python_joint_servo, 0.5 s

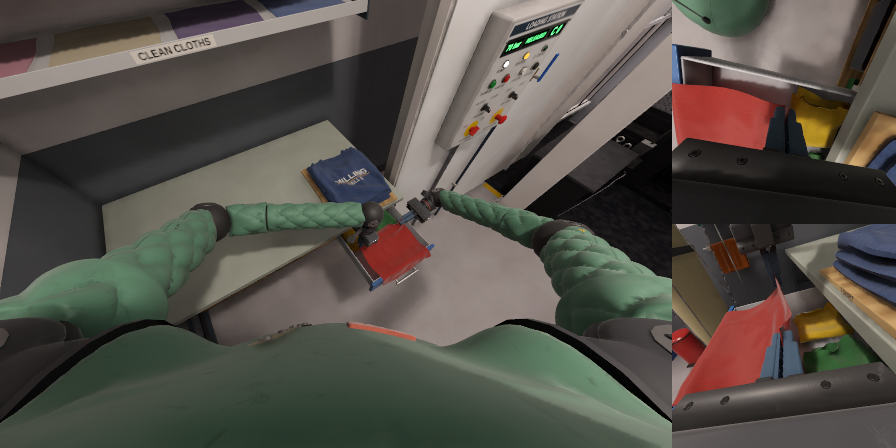R joints 44 41 -80 57 144 -91 53, 669 -296 809, -49 85 -21, 87 50 0, 2. L joints 48 17 -91 97 50 -87 24, 553 -107 821, -4 7 -100, 85 52 0, 2. Torso joints 920. Base. Head 0 58. Camera 134 -5 1664, 52 0 -85, 0 -100 0
right.servo_j([0.769, 0.713, -1.398, 0.994, 2.521, -1.589, 0.920])
right.gripper.move(0.002)
left.servo_j([0.846, 0.298, -1.583, 1.695, 0.874, -1.522, 0.427])
left.gripper.move(0.002)
torso.move(0.920)
base.move(0.000, 0.000, 0.000)
head.move(-0.002, 1.013)

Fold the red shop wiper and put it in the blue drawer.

right.servo_j([0.773, 0.698, -1.396, 0.974, 2.519, -1.595, 0.920])
right.gripper.move(0.003)
left.servo_j([0.847, 0.302, -1.580, 1.687, 0.877, -1.517, 0.416])
left.gripper.move(0.003)
head.move(-0.003, 1.010)
